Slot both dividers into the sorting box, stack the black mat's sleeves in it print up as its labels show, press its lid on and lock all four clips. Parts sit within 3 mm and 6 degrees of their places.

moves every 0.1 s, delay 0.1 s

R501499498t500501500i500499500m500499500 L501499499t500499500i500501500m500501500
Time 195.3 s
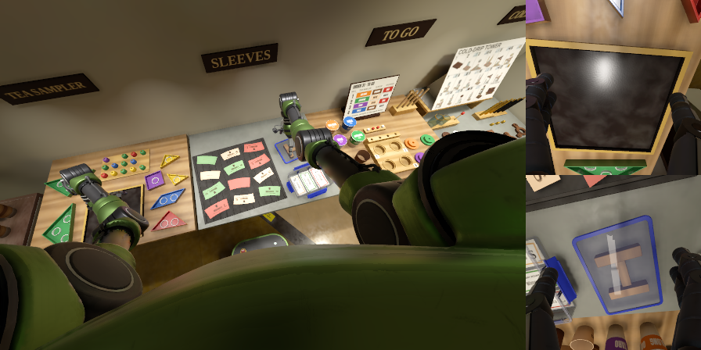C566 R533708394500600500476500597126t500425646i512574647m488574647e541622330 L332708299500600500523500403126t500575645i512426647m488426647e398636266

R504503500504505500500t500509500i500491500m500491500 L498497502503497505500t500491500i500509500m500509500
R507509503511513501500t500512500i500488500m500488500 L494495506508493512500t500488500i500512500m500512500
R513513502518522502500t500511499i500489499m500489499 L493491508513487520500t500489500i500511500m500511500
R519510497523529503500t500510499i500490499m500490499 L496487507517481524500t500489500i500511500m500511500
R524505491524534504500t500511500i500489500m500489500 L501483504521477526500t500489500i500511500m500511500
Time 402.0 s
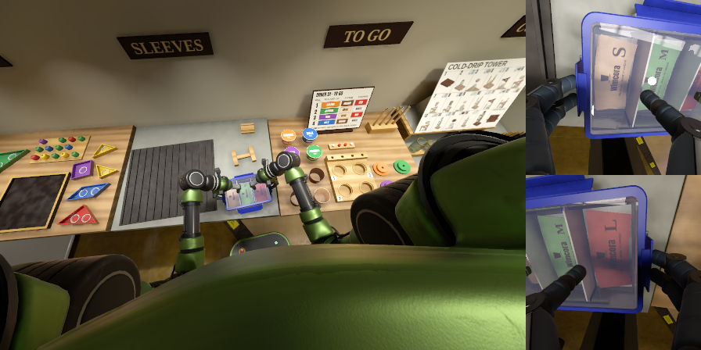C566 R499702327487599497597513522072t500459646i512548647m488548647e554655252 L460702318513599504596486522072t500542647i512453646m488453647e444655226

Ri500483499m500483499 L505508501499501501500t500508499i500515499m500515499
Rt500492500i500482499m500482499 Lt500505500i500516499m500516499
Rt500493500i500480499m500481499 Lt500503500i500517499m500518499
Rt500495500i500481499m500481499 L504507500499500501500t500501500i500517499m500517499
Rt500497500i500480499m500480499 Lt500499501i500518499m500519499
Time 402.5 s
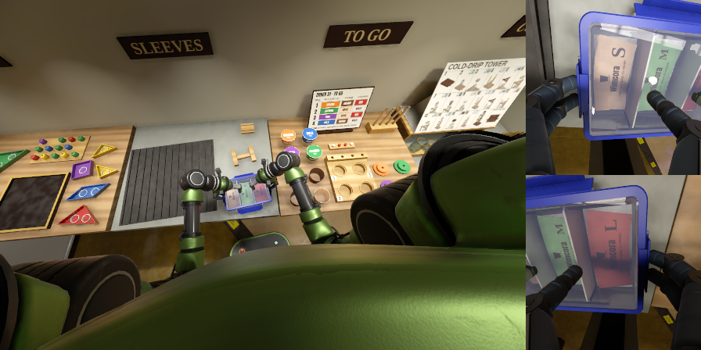C566 R499702326487599497597513522073t500455646i512545647m488545647e554655252 L460702318513599504597486522076t500548646i512455646m488455646e444655226

Rt500498500i500479498m500480498 Lt500498501i500520499m500520499
Rt500499500i500479498m500479498 Lt500496501i500521499m500521499
Rt500501501i500478498m500478498 Lt500494500i500521498m500522498
R494507498500500499500t500502500i500477497 Lt500492501i500522498m500523498
Rt500504500i500476497m500477497 Lt500491500i500523497m500523497
Rt500505501i500475497m500476497 Lt500489500i500524497m500524497
Rt500506501m500475497 Lt500488500i500525497m500525497
Rt500507501i500474496m500474496 Lt500486500i500526497m500527496
R498507499t500508500i500473496m500473496 L501506499t500484500i500527496
R502507500t500503500i500483498m500483498 L496506498t500492501i500517499m500517499
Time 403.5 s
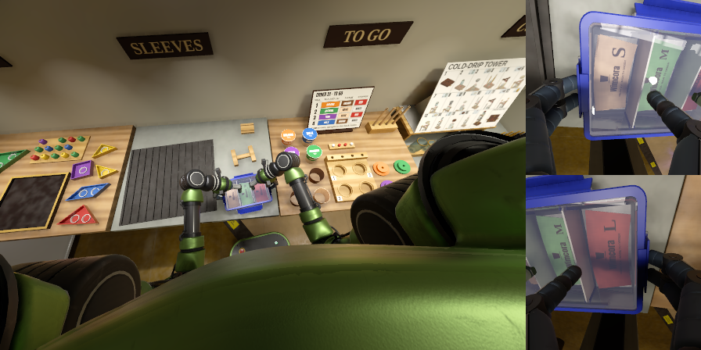C566 R499702326487599498597513522073t500454646i512544647m488544647e554655252 L460702317513599504597487522075t500548645i512456647m488456647e444655226

R506505501500500498500t500511499i500489499m500489499 L493505497499500502500t500486499i500513499m500513499
R508503501500500497500t500520498i500488499m500488499 L491503497499500503500t500478497i500514498m500514498
R508499501501500496500t500506500i500502500m500502500 L492499497499500504500t500485499i500506499m500506499
R506494501t500502501i500506501m500507501 L494494498498500505500t500499500i500493500m500493500
R505487500t500498501i500509500m500509500 L496487498499500504500t500507502i500488501m500488501
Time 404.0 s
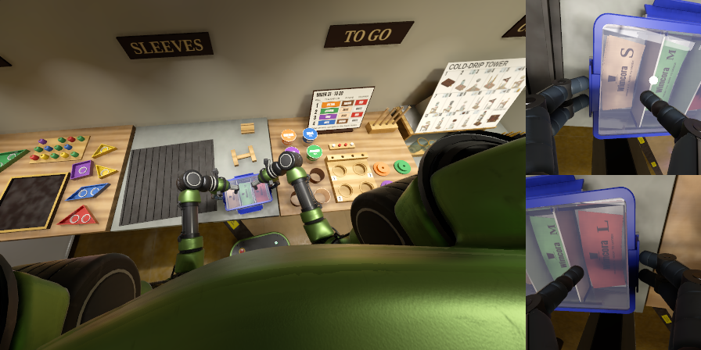C566 R503702326489599498597511523067t500456645i512540647m488540647e554655251 L457702316511599503597488522058t500539645i512464646m488464646e445655225

R503479500499501499500t500500501i500503500m500503500 L498479499500501502500t500503501i500496501m500496501
R498477507494507498500t500495500i500505500m500505500 L504478492506506504500t500507500i500493500m500493500
R491482516487515495500 L513482484514513509500
R478488527479524490500 L526488471521523514500
R466493535473531486500 L537493461525531516500i500498500m500498500
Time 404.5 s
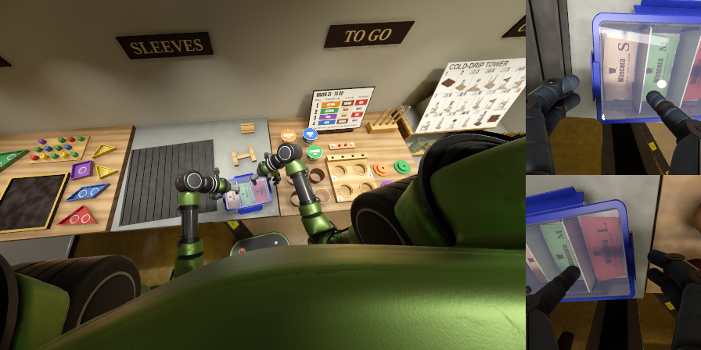C566 R501694330492599489599509511078t500452646i512547647m488547647e552655255 L459694313504599512599495512078t500548645i512453647m488453647e445655221

R459498538472534483500 L540498458525536516500
R459503537475534482500 L537504461523536515500
R468509528481529483500 L527510471519531513500
R479513517486523485500 L517515481515524511500
R490512507492514490500 L509513490510515507500
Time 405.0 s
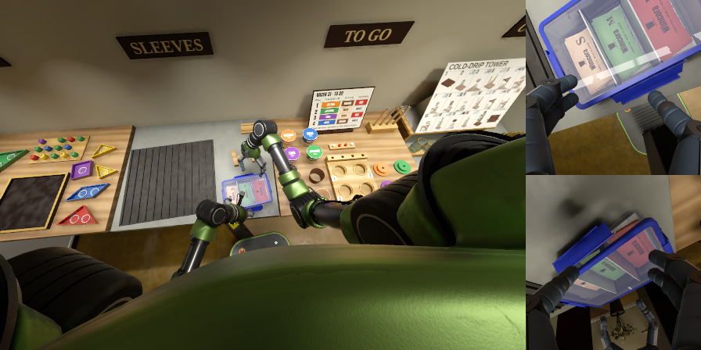C566 R486695344503588453591479465080t500451645i512548647m488548647e539651285 L475695298496589546591522465080t500549645i512452647m488452647e432648199

L505508495505507504500
hold
L501500499
R501500499500500500500
hold
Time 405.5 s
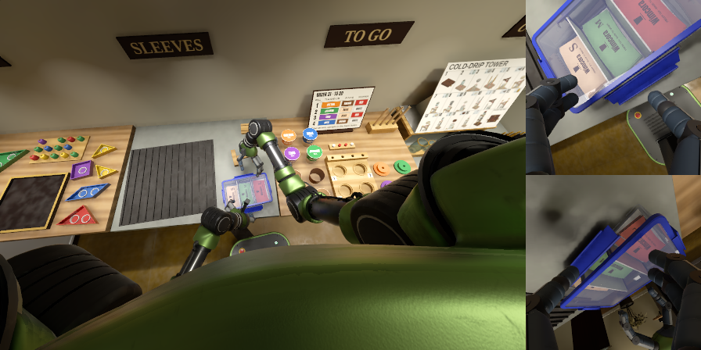C566 R484698345504586449586471459080t500451645i512548647m488548647e536649290 L476698297496585552586530458080t500549645i512452647m488452647e426646197

hold
R500509500498500495500t500499500i500501500m500501500 L502510499502500505500
R499518500496500490500 L503519498504500511500
R497523499495498485500 L504523499505498515500
R497521498495496484500t500501500 L504521500505496516500t500499500
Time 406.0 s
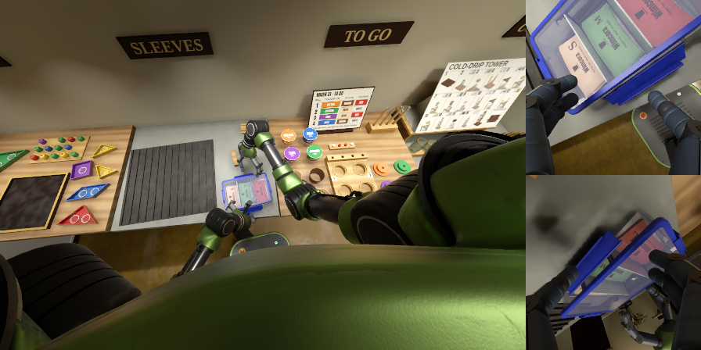C566 R484702345511583446584463460081t500450645i512548647m488548647e534648292 L476702297489584554583537459080t500549645i512452647m488452647e424647199

R497516497496494487500i500499500m500499500 L503516501504494513500
R499511496498493490500i500501500m500501500 L503512502503493509500
R500507496499493494500t500504500i500497500m500497500 L502507502502493506500i500501500m500502500
R501505496500493497500t500506500i500494500m500496500 L501505502501493503500t500499500i500500499m500501500
R502503496500495501500m500496500 L499503502500495500500t500495500i500503500m500505500
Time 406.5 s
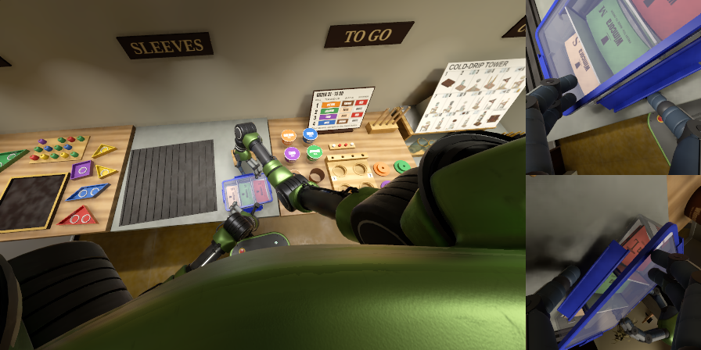C566 R483707344530577444579447470078t500453645i512550646m488547647e527644298 L477707298470577557579553469080t500548645i512452647m488449646e420649209

R503501497501496503500t500499500i500496500m500499500 L498501501499496497500t500494500i500504500m500506500
R503500498502499506500t500497500i500495501m500501500 L498500500498499495500
R503499499502501507500t500497500i500495501 L498499499497501493500t500502500i500500501m500505501
R503499500502503509500i500494501 L497499498497503492500i500499500m500506501
R503499500502504510500t500501500i500497501m500499500 L497498498497503490500m500508501
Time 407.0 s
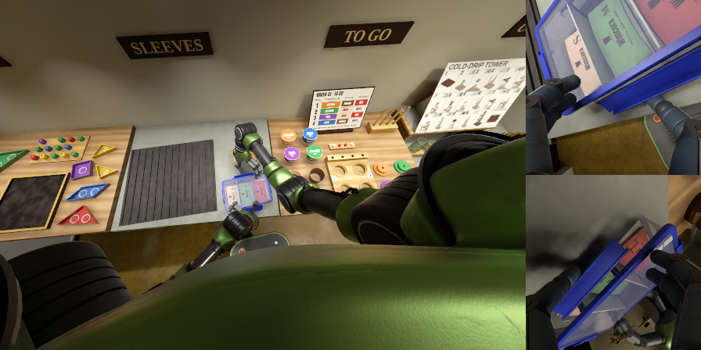C566 R483706344529579446582450471078t500453645i512549646m488546647e527645297 L477706298472579555582549470077t500547645i512455647m488450646e421649209

R504498499503503512500t500505500i500495501m500496500 L497498498497503489500m500508502
R505497499503502513500t500509500i500493501m500494500 L497498499497502487500i500501500m500507501
R505497498503501514500t500509500i500492501m500494500 L497498500497501486500t500495500i500503500m500505501
R505498497503499514500i500492500 L497498501496499485500t500489500i500507500m500508501
R505499495503497513500t500499500i500494500m500503500 L497498502496497486500t500492500i500505500m500506501
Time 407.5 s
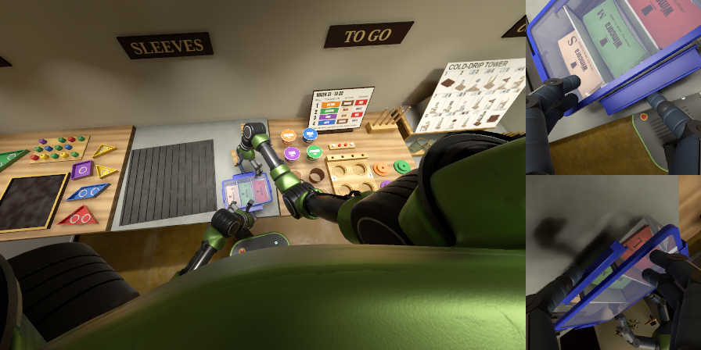C566 R484704345512585448588467465069t500458646i512548646m488540647e534648292 L476704298488584552588534465073t500545645i512457647m488452646e424647201

R505499495503495513500t500498500m500503500 L496499502496495487500t500492500i500506500m500509501
R504500495502494512500t500497500 L497500503497494488500t500503500i500498500m500505501
R504501495502493511500t500501500i500494502m500500499 L497501503497493489500t500503500i500498500m500507501
R504502495501492508500t500501500i500494502 L497502503498492492500i500497500
R503503495501492506500i500497502 L498504503498492494500i500499500m500507502
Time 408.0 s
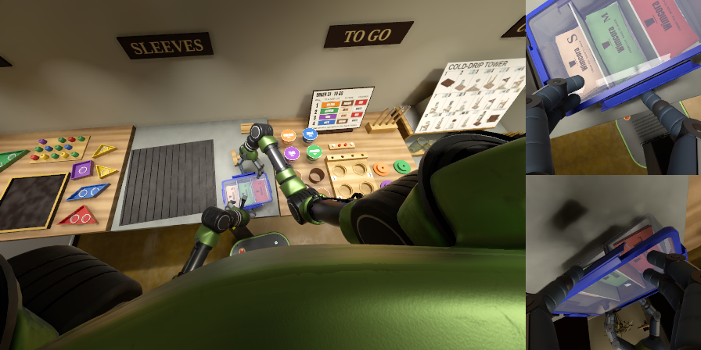C566 R485702344504587452594480472070t500457646i512545645m488542646e537650289 L475702300496587549594521472068t500542645i512459647m488455645e428647198

R503506495500492503500t500504500i500496501m500497500 L499506503499493497500m500507502
R502507494500493501500t500501500i500497501m500500501 L499508503499493498500m500507502
R502508494500494501500 L499508504499494499500m500507502
R503508493t500501500i500498501m500500501 L498508505499495498500t500499500i500501500m500504501
R503507492499496502500t500501500i500496501m500499500 L498508506499495498500t500495500i500503500
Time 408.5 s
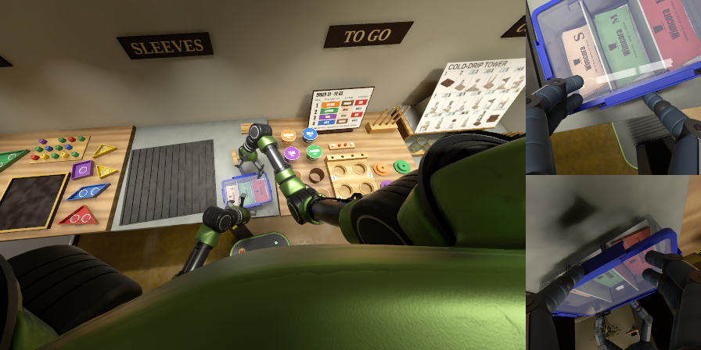C566 R485702343509588453596480481068t500457645i512543646m488542647e536650289 L475702301491587549596521480068t500544645i512459647m488457646e428647199

R503507492499495502500 L498508507499495497500t500491500i500506500m500506500
R503508491t500502500i500496502 L499508506500495497500t500498501i500499500m500502501
Rt500503500 L498508507500495497500i500498500
R502508492498496502500 Lt500498501m500503502
Rt500505501 Lt500497501
